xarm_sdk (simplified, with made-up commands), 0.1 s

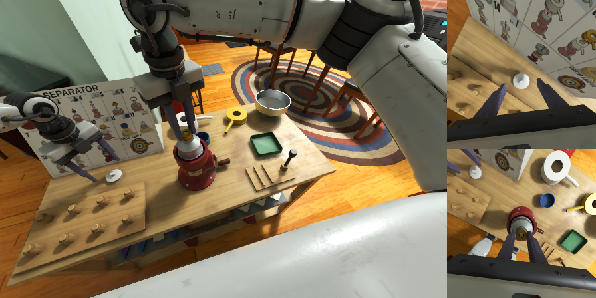R 456 5 223, 0 0 -100, 43 -90 0, 30. L 529 321 56, 0 0 -100, 75 -66 0, 85. Base. Head -15 52. Camera 143 -20 520, 60 -16 -78, -26 -96 0
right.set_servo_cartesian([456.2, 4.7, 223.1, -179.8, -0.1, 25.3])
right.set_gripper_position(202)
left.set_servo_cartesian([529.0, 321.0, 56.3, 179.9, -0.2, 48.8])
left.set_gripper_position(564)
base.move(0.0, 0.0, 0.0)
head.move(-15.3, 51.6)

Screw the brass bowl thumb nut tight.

right.set_servo_cartesian([457.2, 4.5, 222.1, -179.8, -0.1, 1.8])
right.set_gripper_position(150)
left.set_servo_cartesian([529.3, 320.8, 56.2, 180.0, -0.2, 48.8])
